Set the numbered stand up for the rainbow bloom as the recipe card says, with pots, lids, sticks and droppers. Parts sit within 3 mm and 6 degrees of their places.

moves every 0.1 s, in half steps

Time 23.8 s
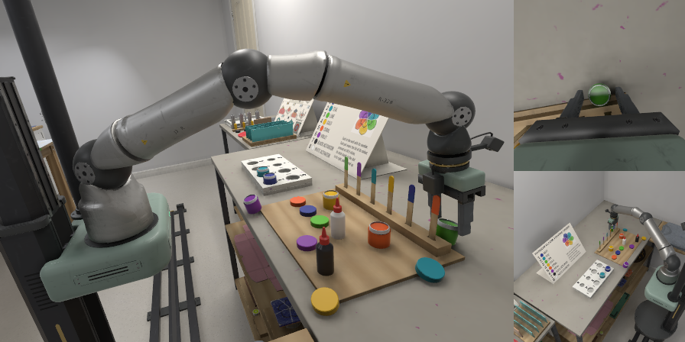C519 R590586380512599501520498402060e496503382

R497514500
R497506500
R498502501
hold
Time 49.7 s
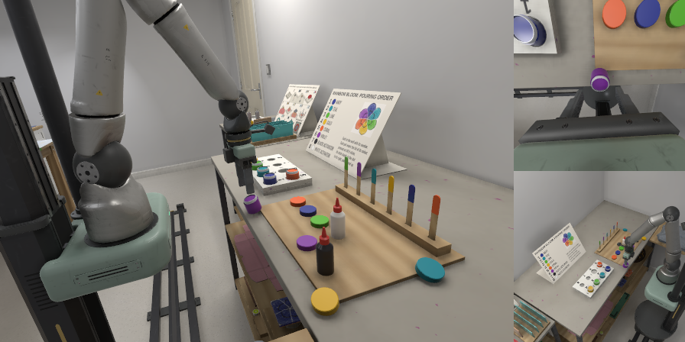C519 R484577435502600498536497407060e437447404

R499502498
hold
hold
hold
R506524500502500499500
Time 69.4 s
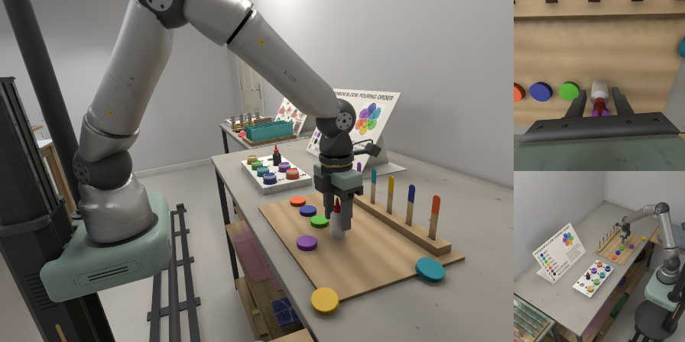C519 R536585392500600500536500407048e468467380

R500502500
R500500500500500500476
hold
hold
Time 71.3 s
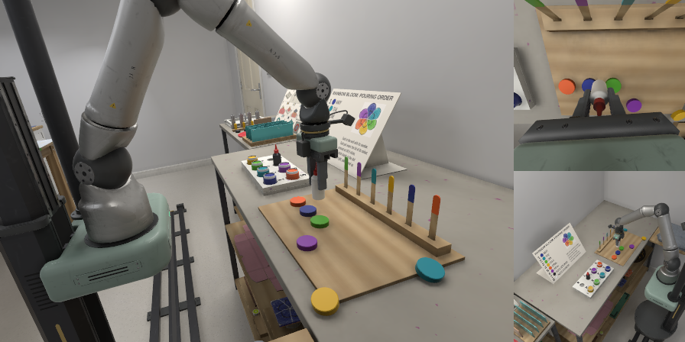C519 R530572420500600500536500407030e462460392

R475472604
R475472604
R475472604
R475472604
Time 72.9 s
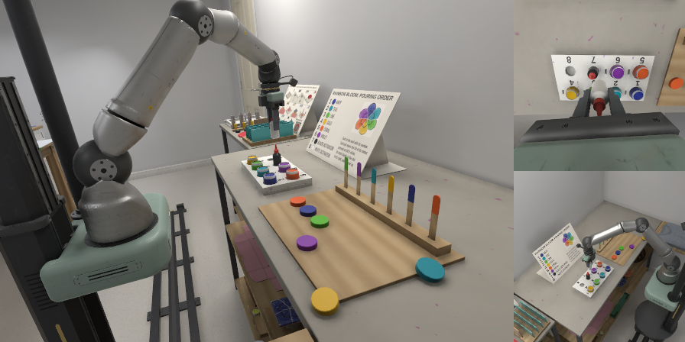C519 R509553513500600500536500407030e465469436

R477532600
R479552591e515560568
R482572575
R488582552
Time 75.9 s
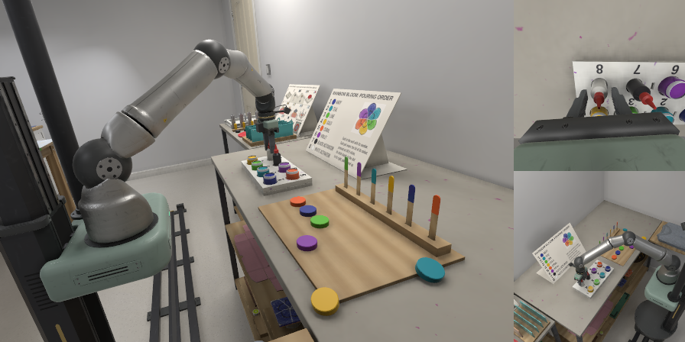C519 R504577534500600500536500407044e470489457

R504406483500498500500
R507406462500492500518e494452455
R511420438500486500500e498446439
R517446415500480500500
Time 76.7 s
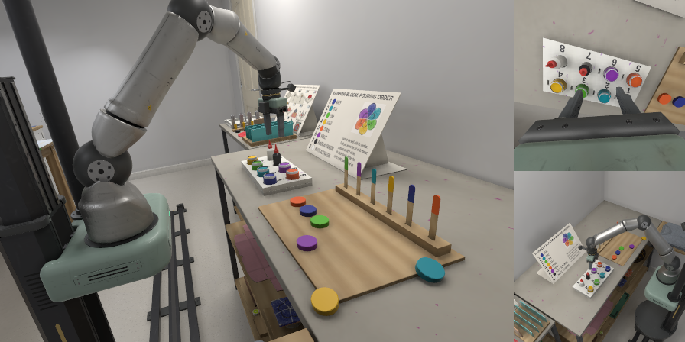C519 R510557501501600501559500419062e466468430

R520518394498478501500
R519522395498478501500e499478433
R519522395500476500500
R520522397500476500500
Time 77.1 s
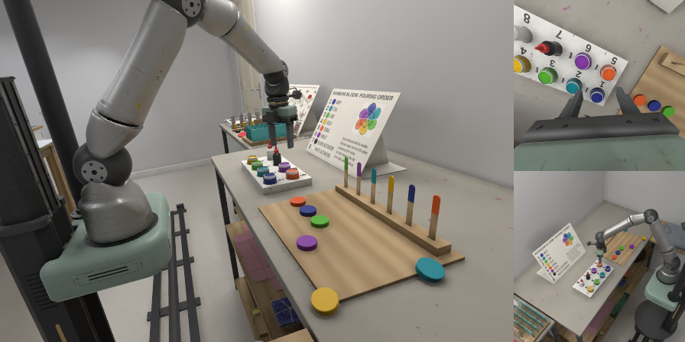C519 R514562478500600500572500431062e465462416

R520522397500478500500
R520522397498478501500
R520522397498476501500
R519522395500476500500
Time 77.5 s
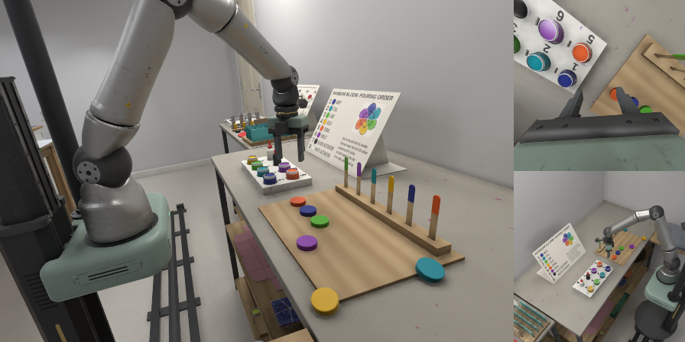C519 R518567455500600500584500445062e463460404

R520522394500478500500
R520524397499478498500e499502446
R521526398499476498500
R517534405500478500500
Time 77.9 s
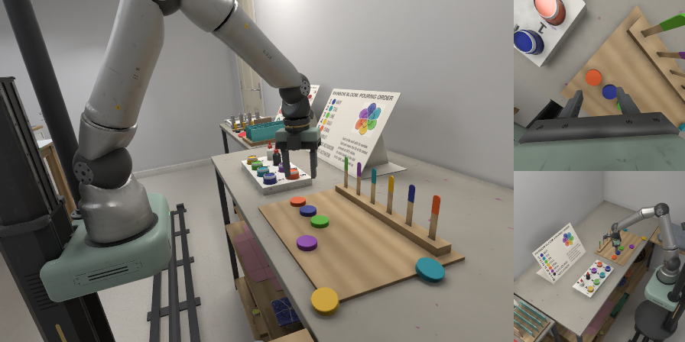C519 R522572432500600500592500461062e462460392

R514548423500484500500
R510552447500490500500
R507542474498494501500
R501528492
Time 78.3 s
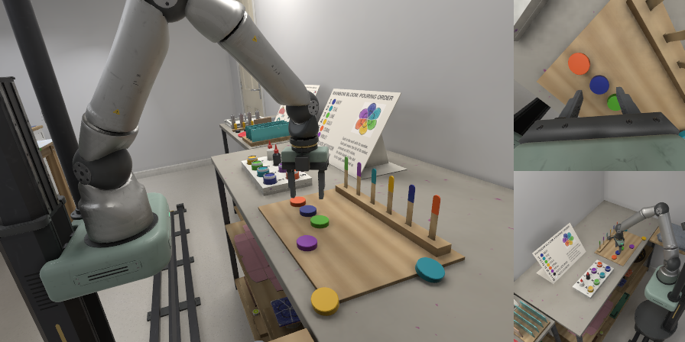C519 R524582422499600500595501468062e466464386

R500512500
hold
R500500500
hold
hold
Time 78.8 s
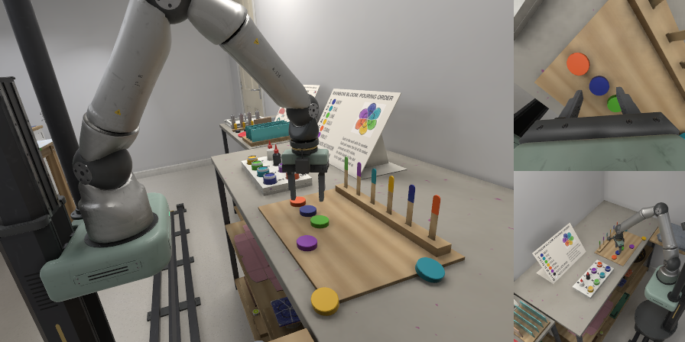C519 R524583422500600500595500467062e467464386

R500520500
R500540500
R500540500
R499530498
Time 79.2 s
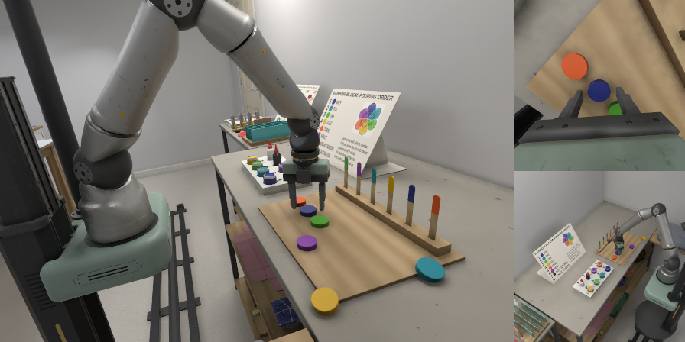C519 R524590422499600500594501467062e471467386

R500518500
R500510500
R500504500
hold
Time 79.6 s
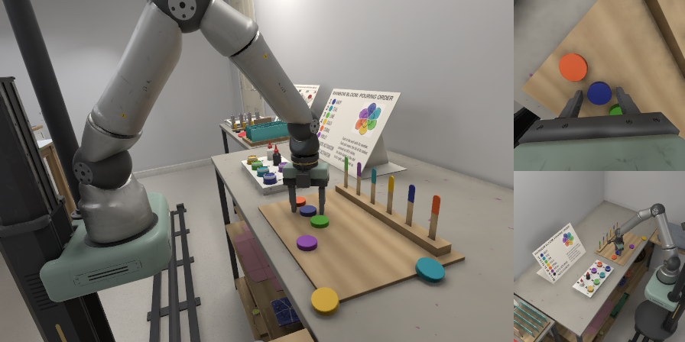C519 R524592422500600500595500467062e472468387

hold
R502500499500500500468
hold
R500500500
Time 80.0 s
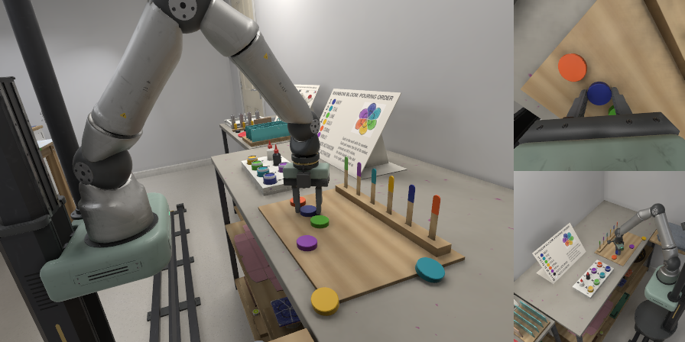C519 R524592422499600500595500467044e472468387

hold
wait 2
R493478514500506500500
R485458529500514500500
R476458546499524498500
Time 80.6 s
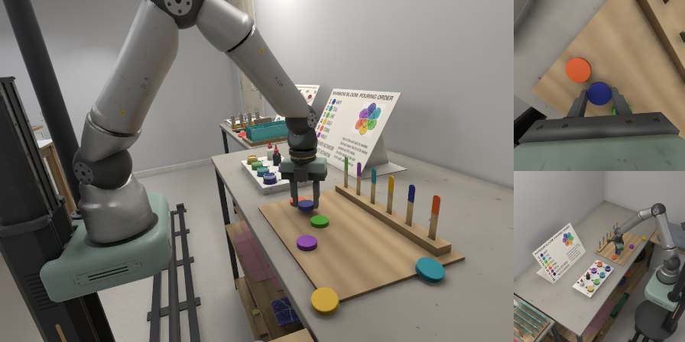C519 R522588425500600500593500463044e469465389

R472470563500532500500
R467476570500534500500
R464480569500536500500e483486538
R466482571501536502500e486490536
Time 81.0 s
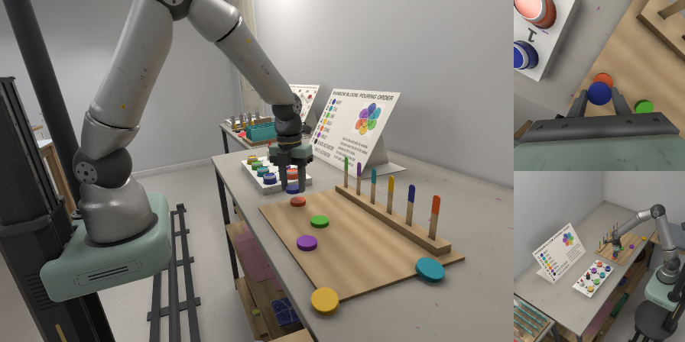C519 R516582439500600500580499440044e464461398

R468482571501534502500e485490541
R467482570500534500500e484490543
R467482570500536500500
R467484570500534500500
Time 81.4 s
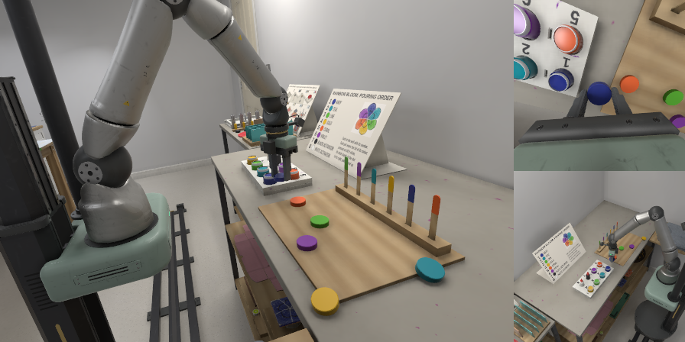C519 R508578455500600500561500421044e461459407

R467486567500534500500
R469494563500532500500
R474502556500528500500
R483512538503518500500
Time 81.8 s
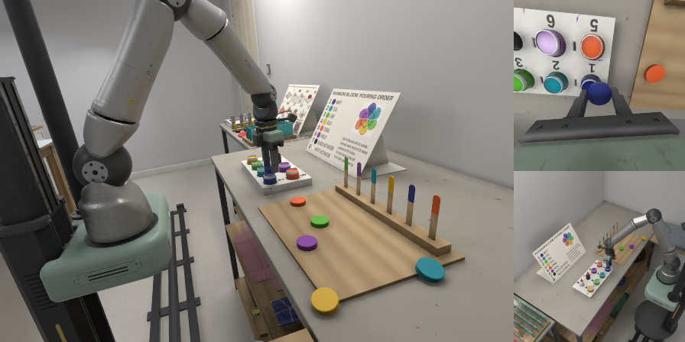C519 R502576469500600499540499408044e459459416

R490518522503510500500
R496514508
R500506503
hold
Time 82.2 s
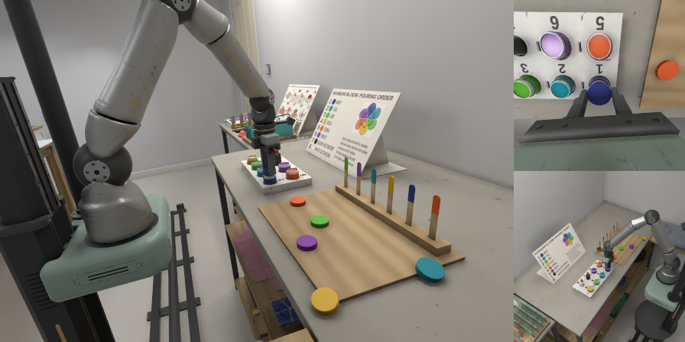C519 R501579472500600501536501407044e460460418

hold
hold
R500508500
R500516500
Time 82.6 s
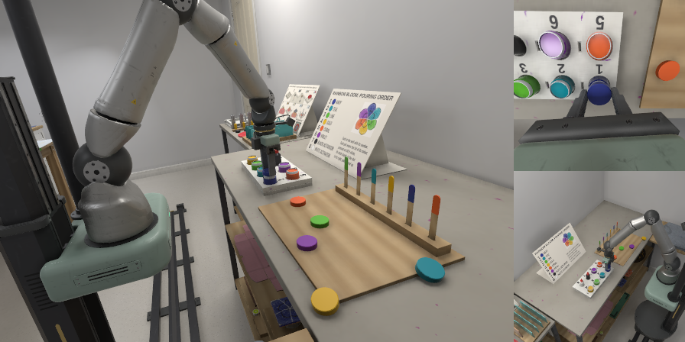C519 R501580472500600501536501407044e460460418

R500518500
R500516500
R500516500
R500514500
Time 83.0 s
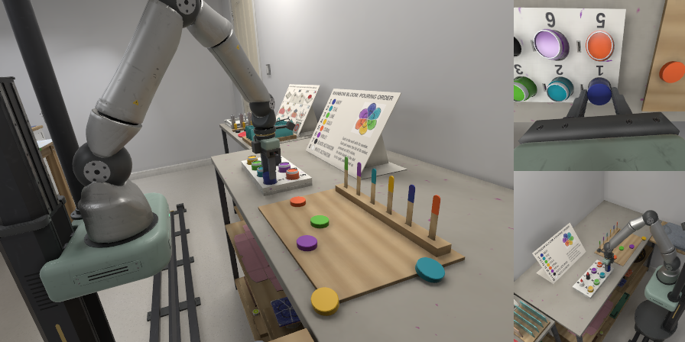C519 R501583472500600501536501407044e462461419

R500514500
hold
R500514500500502500500
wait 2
R500508500
R500502500500500500514
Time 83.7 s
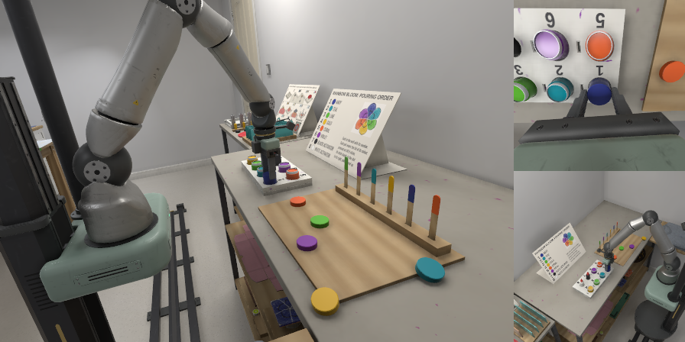C519 R501583472500600500536500407044e462461420

hold
hold
hold
R502494499
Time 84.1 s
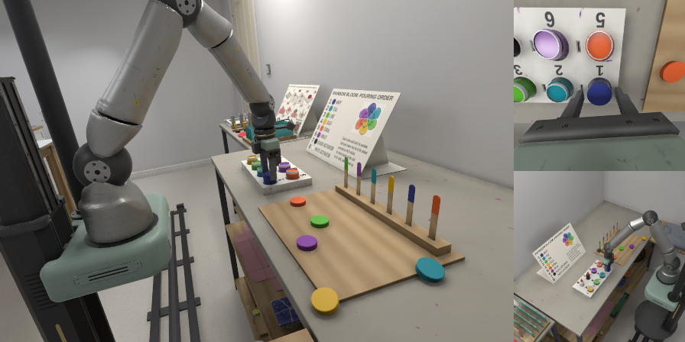C519 R501583472500600500536500407058e462461420

R502468496
R505442490500498500504
R518430469501490502500
R533434446504482502500
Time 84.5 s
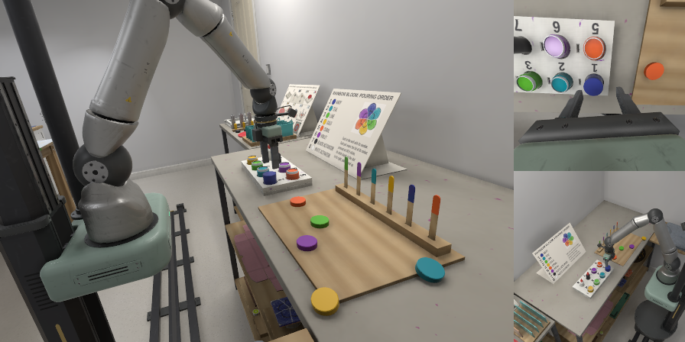C519 R504571467500600501541501409062e457457415

R543454424504478502500e487484441
R548476415504476502500
R554496412507474502500
R553506411507472502500
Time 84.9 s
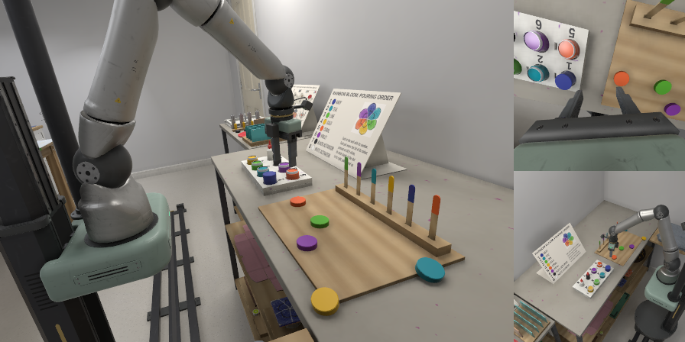C519 R514566448498600506557506418062e455455403

R553512411506474500500
R553516411507474499500
R553516411507474499500
R553516411507474499500
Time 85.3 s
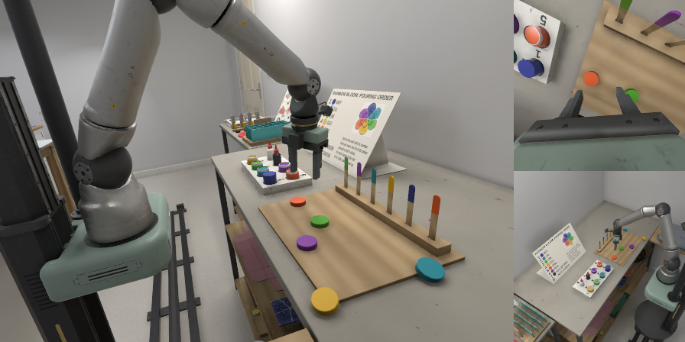C519 R526569429496599511572510432062e460459391

R553516411507472499500e530530436
R552514409507472499500e528534434
R552514409506474498500e525538437
R552516412506474498500
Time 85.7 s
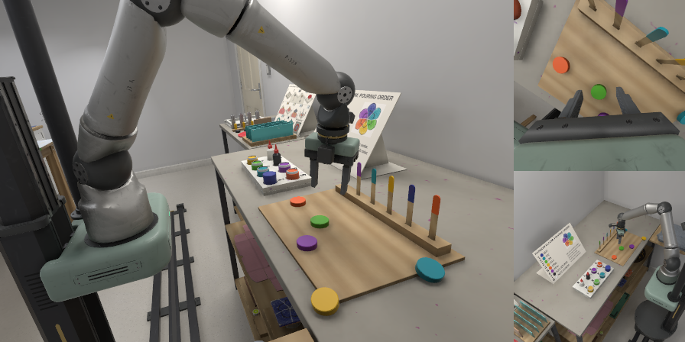C519 R537572409495599515585513449062e466466377

R553516411507474496500
R553516411507474496500
R553514411507474496500
R553516411507474496500
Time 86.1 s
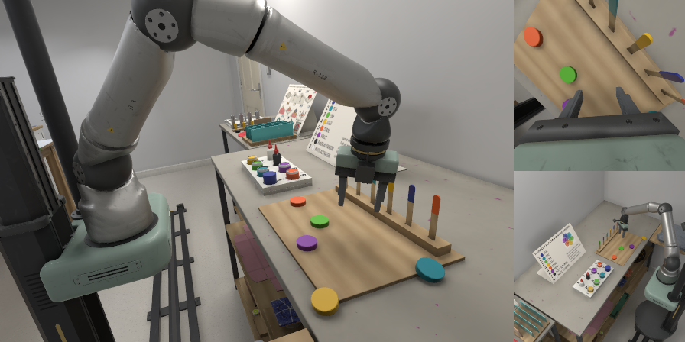C519 R548576389493598520594513468062e472477364

R553516411507476496500
R553514411507476496500
R553514411507474496500
R552516412507474496500
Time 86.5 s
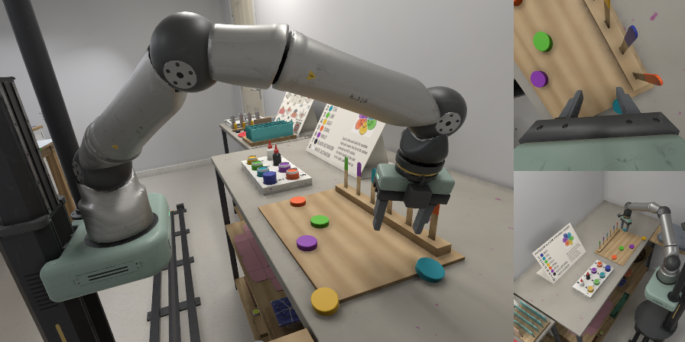C519 R560579369491597525598512488062e478492355

R548518420507476496500
R543518433506480495500
R531518453505486496500
R518518472503490497500
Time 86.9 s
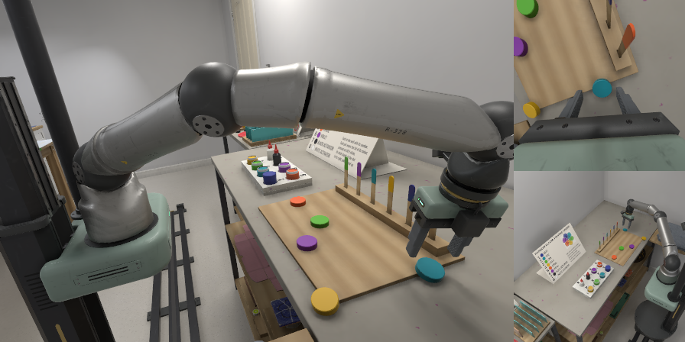C519 R567583355490595528599510502062e485508352

R508512488
hold
R500500500
hold
hold
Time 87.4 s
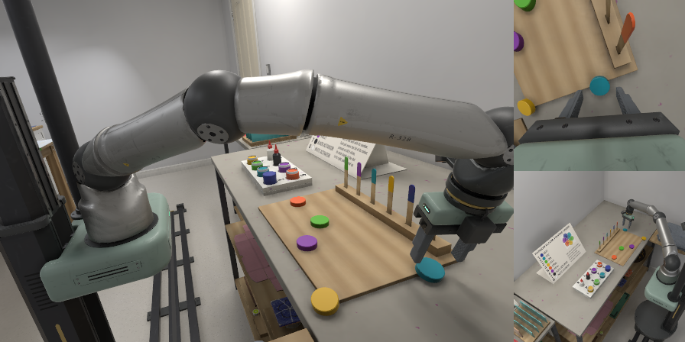C519 R568584354490596528600509503062e486510352

R500520506
R499538511500500497500
R498538513
R496526508499502498500
